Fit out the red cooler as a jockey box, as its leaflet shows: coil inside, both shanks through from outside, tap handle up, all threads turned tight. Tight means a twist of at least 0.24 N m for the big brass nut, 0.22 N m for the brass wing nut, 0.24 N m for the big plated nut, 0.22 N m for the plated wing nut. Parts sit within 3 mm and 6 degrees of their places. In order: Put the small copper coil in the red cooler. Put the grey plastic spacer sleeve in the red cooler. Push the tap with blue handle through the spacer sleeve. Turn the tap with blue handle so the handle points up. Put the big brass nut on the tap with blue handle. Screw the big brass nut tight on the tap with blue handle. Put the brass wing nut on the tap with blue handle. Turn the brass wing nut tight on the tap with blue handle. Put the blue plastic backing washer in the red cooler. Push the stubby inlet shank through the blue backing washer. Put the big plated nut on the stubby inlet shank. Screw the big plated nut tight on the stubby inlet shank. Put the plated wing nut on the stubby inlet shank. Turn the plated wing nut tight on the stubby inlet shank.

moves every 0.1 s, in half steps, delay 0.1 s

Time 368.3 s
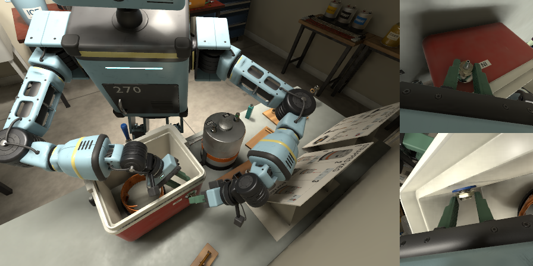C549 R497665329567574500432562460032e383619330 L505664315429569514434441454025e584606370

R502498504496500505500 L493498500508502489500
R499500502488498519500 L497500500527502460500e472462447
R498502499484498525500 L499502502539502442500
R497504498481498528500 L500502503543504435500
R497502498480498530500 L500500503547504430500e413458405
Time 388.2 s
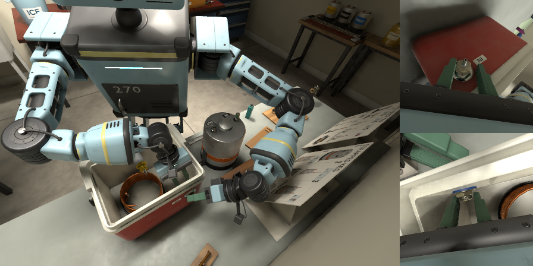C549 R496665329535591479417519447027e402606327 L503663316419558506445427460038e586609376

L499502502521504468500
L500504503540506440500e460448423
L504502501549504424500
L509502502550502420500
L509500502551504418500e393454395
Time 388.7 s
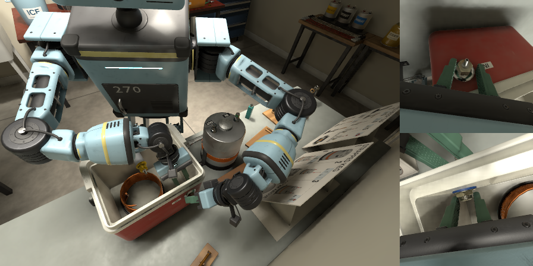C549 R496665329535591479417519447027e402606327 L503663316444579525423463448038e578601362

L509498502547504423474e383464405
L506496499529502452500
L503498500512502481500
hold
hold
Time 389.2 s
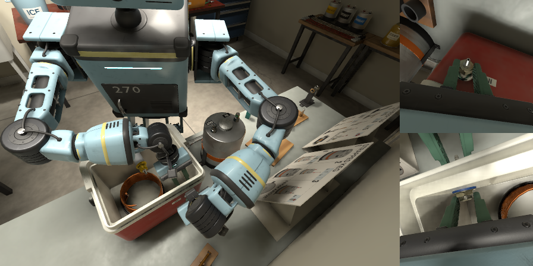C549 R496665329535591479417519447027e402606327 L504663316488584553418522447025e558594344

hold
hold
L502500501487500518500
L502502501474500538500
L500502500466498552500
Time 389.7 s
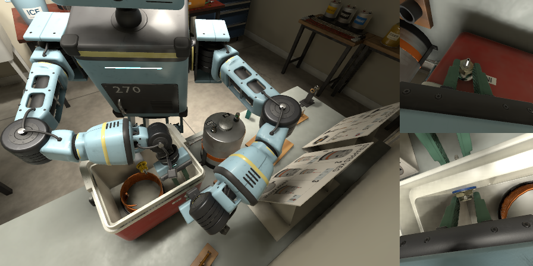C549 R496665329535591479418519447027e402606327 L504663316480586547417511445025e560594346

L498502499465498556500e581524573
L497500498463498560500
R500500500500500500500 L494500498460498560500
R502500501 L492500497460498560500
L492498497462498557500
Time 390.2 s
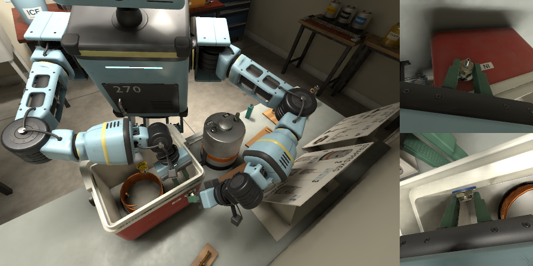C549 R496665329534591479417519447027e402606327 L504663316436574518429451450025e581602365

L492498497473498540500e522528544
L492498497484498521500
L492498497493500510500
hold
hold
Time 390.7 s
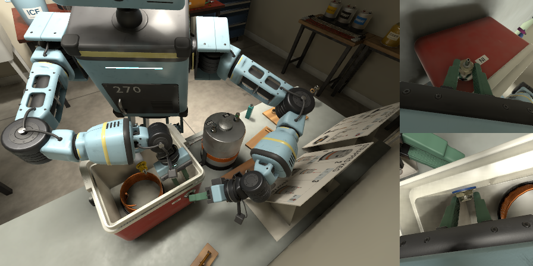C549 R496665328534591479417519447027e402606327 L504663316419559507444428459025e586608376

L494498498498500503513
hold
L496500499
hold
L502500501504500495500
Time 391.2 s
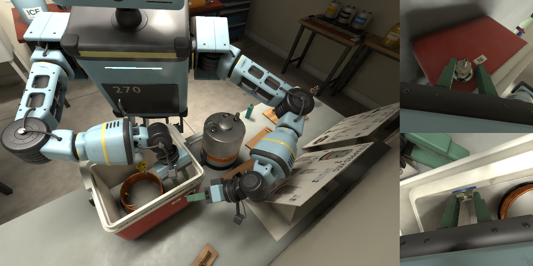C549 R496665328534591479417519447027e402606327 L503663316419558506445427460038e586609375

L500502503521502468500
L500502503541504438500
L504502501550504423500e435440399
L510502500551504418500
L510500500550504420500
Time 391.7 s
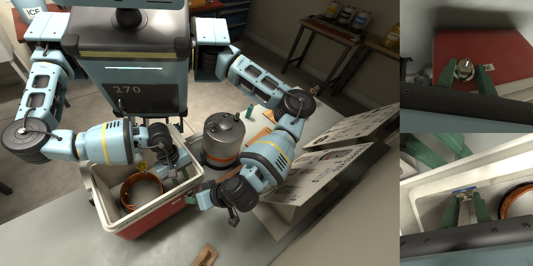C549 R496665328534591479417519447027e402606327 L503663316451582529421472446038e578601362

L506498502548504426474e383468405
L503496502530504453500
L503496500510502480500
hold
hold
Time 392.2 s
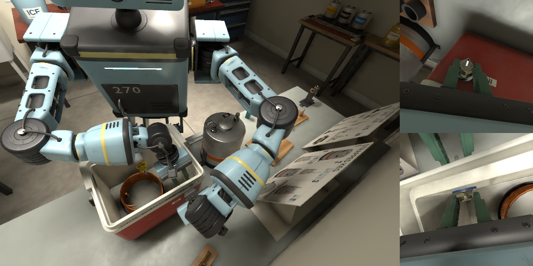C549 R496665329535591479418519447027e402606327 L504663317488584553418522447025e558594344

L504500501
hold
hold
L503500500493500512500
L503500500485500524500
L501500498479500532500
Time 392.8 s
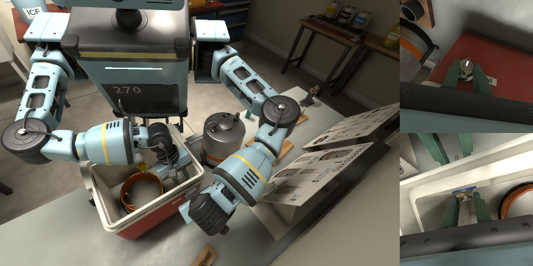C549 R496665329535591479418519447027e402606327 L504663317483585550417515446025e559594345

L500500500476500535500
L498500499477500538500
L498500499478500536500
L497500498484500525500
L497500498489500514500
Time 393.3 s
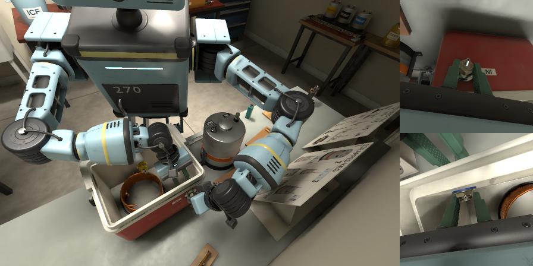C549 R496665329535591479418519447027e402606327 L504663317457584532419479445025e574598357

hold
hold
L497500498491500516500e514500515
L495500496481500528500
L495498496476500535500
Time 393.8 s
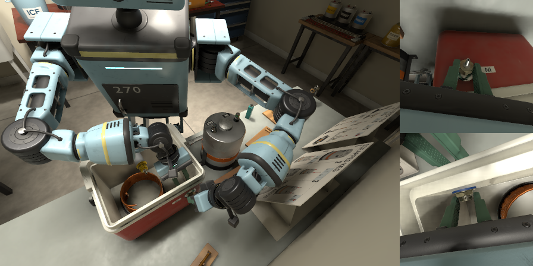C549 R496665329535591479418519447027e402606327 L504663316449581527422469446025e577599360

L495498496474500538500
L495496496473500540500
L495494496474498538500
L494496498482498527500
L488504503491500516500
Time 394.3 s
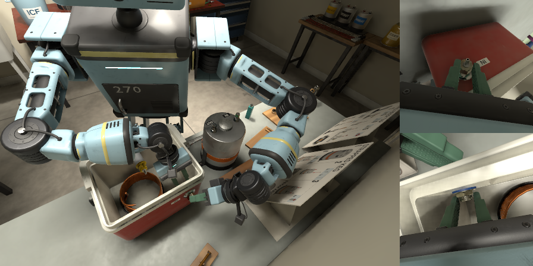C549 R495665328533592478416518448027e402606327 L505662315425565509438435456014e585605372

L485510506
hold
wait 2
R500500500500500500500 L500500500500500500500
hold
hold
